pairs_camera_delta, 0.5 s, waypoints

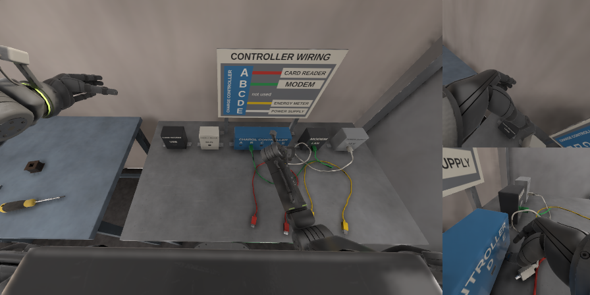R 289 7 749, 2 -6 100, 100 8 -1, 13, tips 14 21 105, 13 58 105, 6 36 61, -8 34 57, -18 32 49. L -287 -153 390, 65 -25 72, 72 50 -48, 81, tips 13 10 103, 18 -89 104, 3 -89 105, -11 -90 102, -24 -88 86. Base. Camera 664, 0 -57 -82

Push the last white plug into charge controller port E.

R: position x=+1 y=+20 z=-4 rotation rx=+0.0 ry=-0.3 rz=-3.1 grip=-2 thumb thumb_x=-1 thumb_y=+1 thumb_z=+0 index index_x=+1 index_y=-1 index_z=+0 middle middle_x=+0 middle_y=+0 middle_z=+0 ring ring_x=+0 ring_y=+0 ring_z=-1 little little_x=+0 little_y=+0 little_z=+0 | L: position x=+1 y=+1 z=-1 rotation rx=+0.2 ry=-0.1 rz=+0.0 | base forward=+0 left=+0 turn_left=+0.0
